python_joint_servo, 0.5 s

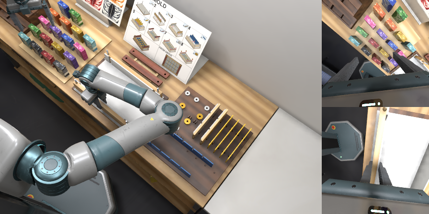R joints 74 32 -88 127 -105 93 16, 451 -103 71, 0 0 -100, 98 -21 0, 22. L joints 91 51 -82 103 -87 98 -87, 599 307 222, 0 0 -100, 64 -76 0, 128. Torso joints 760. Camera 45 -619 1379, 36 19 -91, 47 -88 0
right.servo_j([1.292, 0.564, -1.530, 2.208, -1.832, 1.624, 0.271])
right.gripper.move(0.022)
left.servo_j([1.588, 0.888, -1.436, 1.799, -1.524, 1.710, -1.526])
left.gripper.move(0.128)
torso.move(0.760)

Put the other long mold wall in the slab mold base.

right.servo_j([1.288, 0.564, -1.532, 2.206, -1.838, 1.621, 0.268])
right.gripper.move(0.000)
left.servo_j([1.588, 0.887, -1.436, 1.798, -1.524, 1.710, -1.526])
